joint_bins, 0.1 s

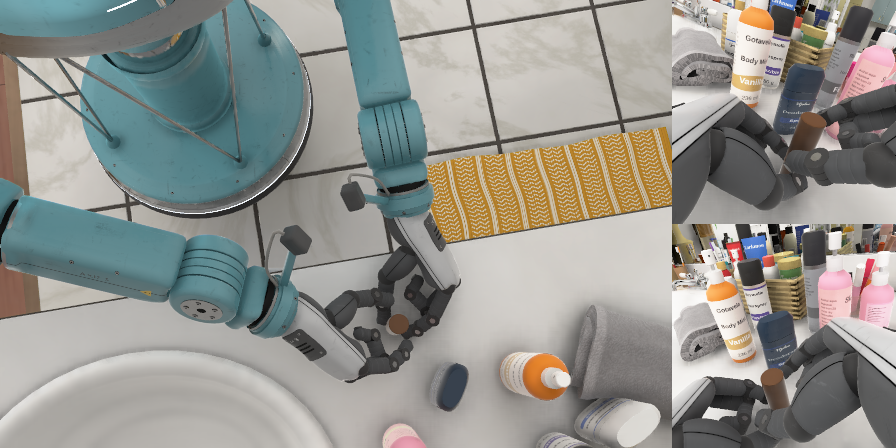R joints 67 -13 -86 50 33 -21 92, 533 267 61, -13 75 -65, 98 18 0, 24, tips 15 20 124, 15 74 126, 6 43 74. L joints -1 12 3 109 7 -34 74, 531 275 21, 64 -53 -56, -64 -77 0, 7, tips 16 -32 123, 17 -62 124, 6 -45 63. Torso joints 242. Camera 547 215 863, -17 1 -99, 19 98 -2

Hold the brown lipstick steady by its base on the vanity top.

128 128 128 128 128 128 128 62 128 128 128 128 128 128 128 128 128 128 128 128 128 128 128 128 0 128 128 128 128 128 128 128 128 128 128
